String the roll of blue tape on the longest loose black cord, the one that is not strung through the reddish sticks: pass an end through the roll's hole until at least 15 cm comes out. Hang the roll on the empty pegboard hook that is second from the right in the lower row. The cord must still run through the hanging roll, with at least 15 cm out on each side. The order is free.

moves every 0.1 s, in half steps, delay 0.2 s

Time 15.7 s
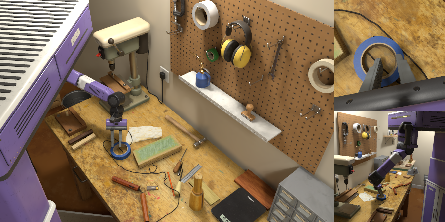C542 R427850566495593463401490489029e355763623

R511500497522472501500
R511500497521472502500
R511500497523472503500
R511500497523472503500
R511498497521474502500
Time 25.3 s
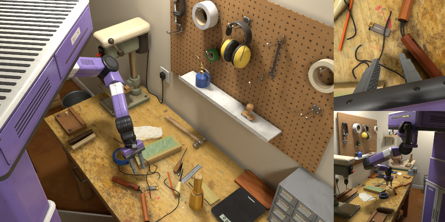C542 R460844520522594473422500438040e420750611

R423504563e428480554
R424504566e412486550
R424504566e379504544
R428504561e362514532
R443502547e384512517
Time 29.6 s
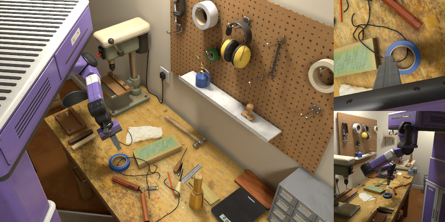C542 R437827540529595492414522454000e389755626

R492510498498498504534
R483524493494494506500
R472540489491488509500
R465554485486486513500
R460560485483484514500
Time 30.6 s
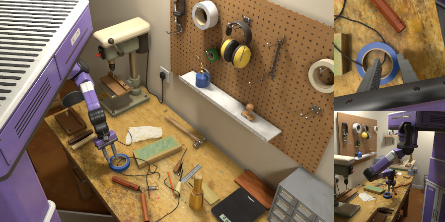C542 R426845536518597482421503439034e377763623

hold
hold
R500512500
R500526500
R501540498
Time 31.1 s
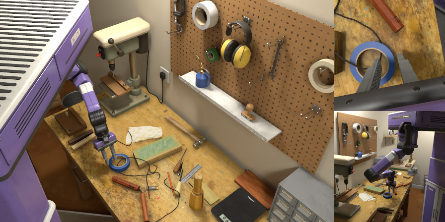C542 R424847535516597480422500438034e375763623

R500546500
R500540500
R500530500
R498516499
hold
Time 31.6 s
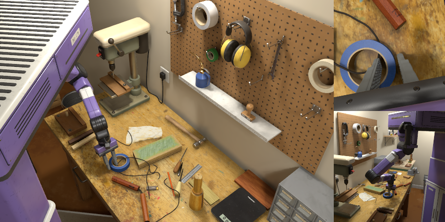C542 R425858536516597480422500438034e375766621

hold
R501498498500500500466
hold
R500498500
hold
R500494500
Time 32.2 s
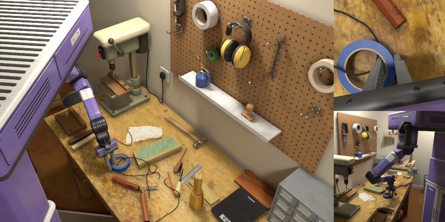C542 R424860535516597480422500438019e374767620

R500476500
R501452498
R503426499
R505408498500502500500
R522402494505504498500
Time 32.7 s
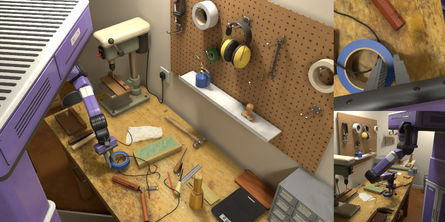C542 R425853535516597480422500438018e375766621

R541406488512508495500
R560414482517512493500
R572422480520514493500
R579426479523514492500
R581426480524514490500
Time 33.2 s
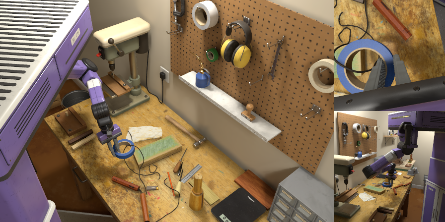C542 R435828533518598488417508444018e389761622

R581424480524514490500e623452448
R580424482523516492500e629414451
R581424485524516493500e626384452
R581422485524516490500e607380449
R583422486525516488500e589380446
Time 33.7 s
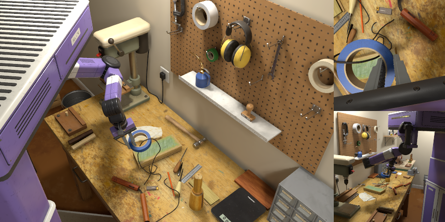C542 R457807528525597506412525460018e423749609

R583422490526516489500e573382441
R583420493526518489500e554396447
R583420493526518489500e542396448
R583422495526518489500e533394443
R583420497528518490500e523410449
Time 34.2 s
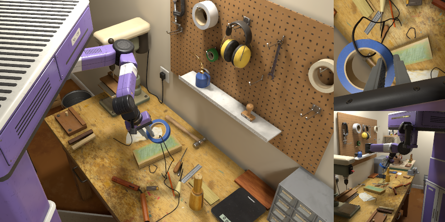C542 R481786525536590524410540483018e446717594

R585420498529518488500
R585422498527518487500
R585418498527518487500
R582418499529518488500
R583418497529520488500
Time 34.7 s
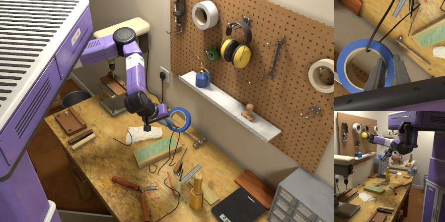C542 R504765524549578539414550510018e452694580

R583420497529520488500
R584418496529518488500e502474467
R584418496529518488500e502480467
R582420496526518489500
R583418495527520487500
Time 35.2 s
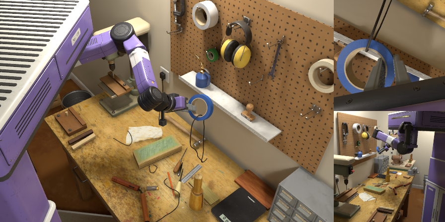C542 R528744524563560548423550538018e453683568

R583418495529520488500
R578422494526518489500
R562438495521514491500
R543456496515512492500
R522476498
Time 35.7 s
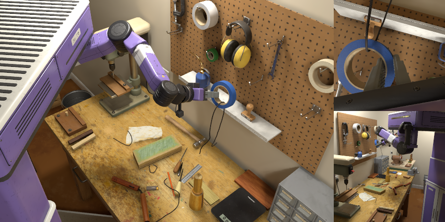C542 R551723522576541550435544562018e453676559

hold
hold
hold
hold
hold
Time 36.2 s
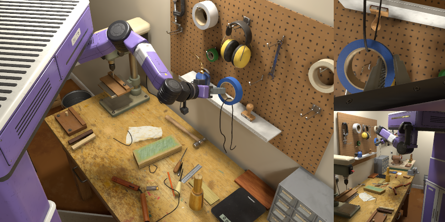C542 R555719522579537549439542567018e453675557

R496498500
hold
R496498500
hold
hold
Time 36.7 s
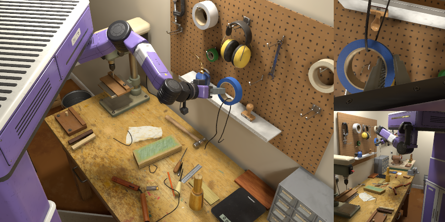C542 R555719522579537549439542567018e453675557

hold
hold
hold
hold
hold
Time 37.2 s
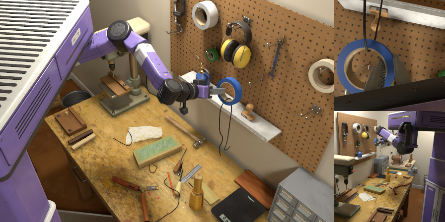C542 R555719522579537549439542567018e453675557

hold
hold
hold
hold
hold
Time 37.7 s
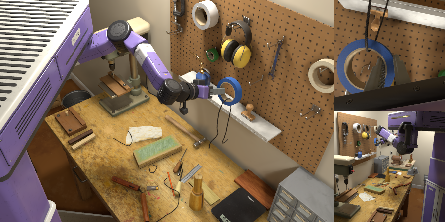C542 R555719522579537549439542567018e453675557

hold
hold
hold
hold
hold
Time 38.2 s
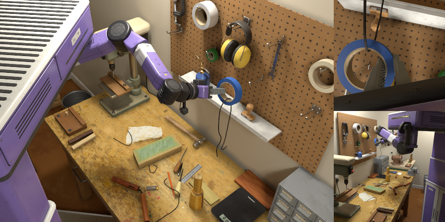C542 R555719522579537549439542567018e453675557

hold
hold
hold
hold
hold
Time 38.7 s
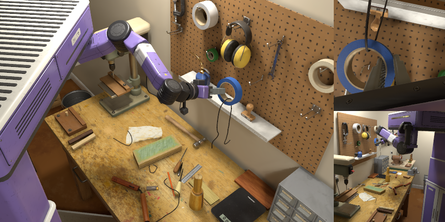C542 R555719522579537549439542567018e453675557

hold
hold
hold
hold
hold
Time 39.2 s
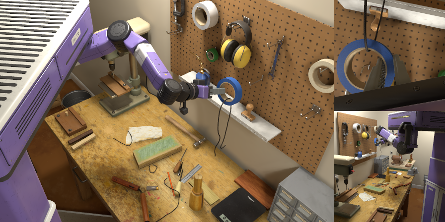C542 R555719522579537549439542567018e453675557

hold
hold
hold
hold
hold
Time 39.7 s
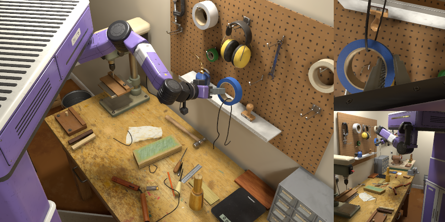C542 R555719522579537549439542567018e453675557

hold
hold
hold
hold
hold
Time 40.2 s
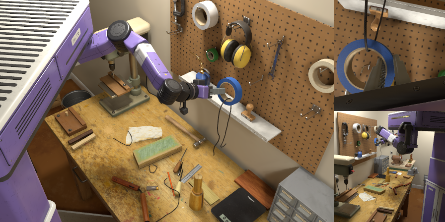C542 R555719522579537549439542567018e453675557

hold
hold
hold
hold
hold
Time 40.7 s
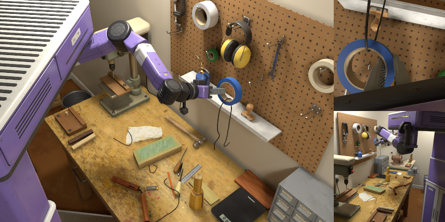C542 R555719522579537549439542567018e453675557

hold
hold
hold
hold
hold
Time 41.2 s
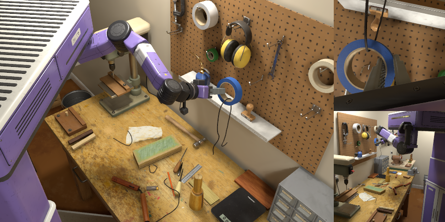C542 R555719522579537549439542567018e453675557

hold
hold
hold
hold
hold
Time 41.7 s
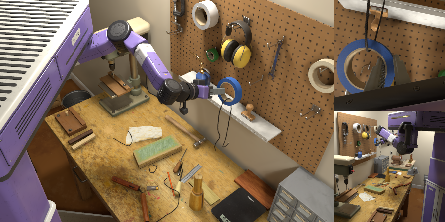C542 R555719522579537549439542567018e453675557

hold
hold
hold
hold
hold
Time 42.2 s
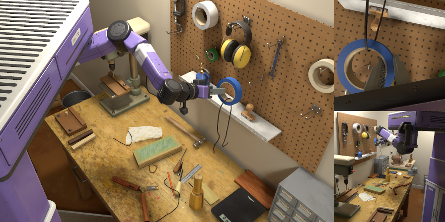C542 R555719522579537549439542567018e453675557

hold
R517494502503500499500
R538490505505500496500
R560488507504500493500
R576486511505502491500
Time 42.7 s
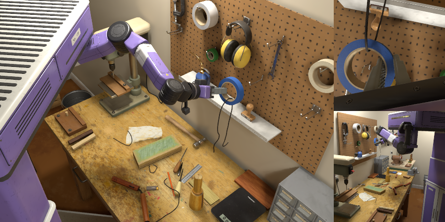C542 R558719523579536549439541567018e453675556

R577488521507502492500
R572492530506502494500
R564496537503500495500
R555500541
R539516533502502496500
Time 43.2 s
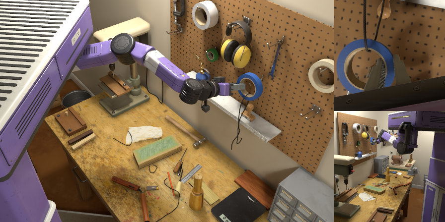C542 R578717529581530551441541569018e456684547

R524528522
R512534511
R504530505
R500516500
hold
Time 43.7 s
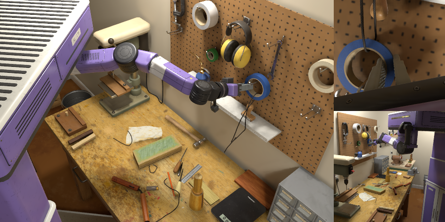C542 R587724535582528551442542570018e458693544

hold
hold
hold
hold
hold
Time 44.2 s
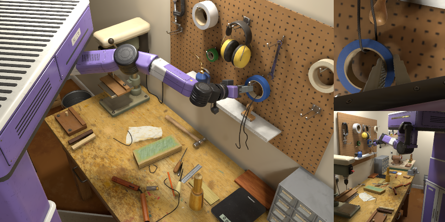C542 R587726535582528551442542570018e458694544

hold
hold
hold
hold
hold
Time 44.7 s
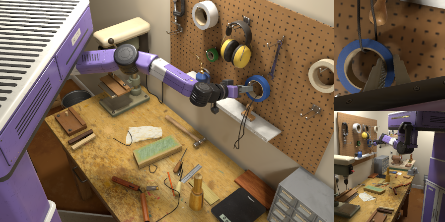C542 R587726535582528551442542570018e458694544

hold
hold
hold
hold
hold
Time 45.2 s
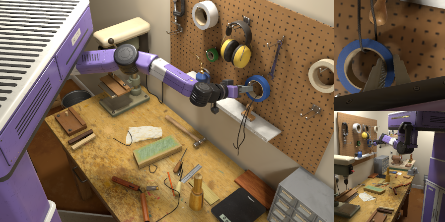C542 R587726535582528551442542570018e458694544

hold
hold
hold
hold
hold
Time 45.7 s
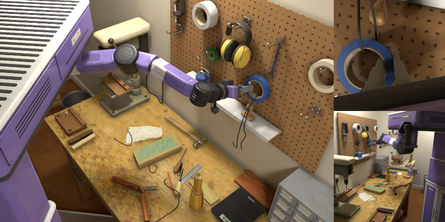C542 R587726535582528551442542570018e458694544

hold
hold
hold
hold
hold
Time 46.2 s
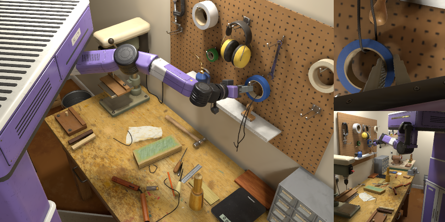C542 R587726535582528551442542570018e458694544

hold
hold
hold
hold
R498494499500500500516
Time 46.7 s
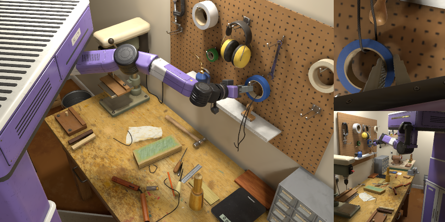C542 R587726535582528551442542570018e458694544

hold
R496496500
hold
hold
R484492491
R468486480
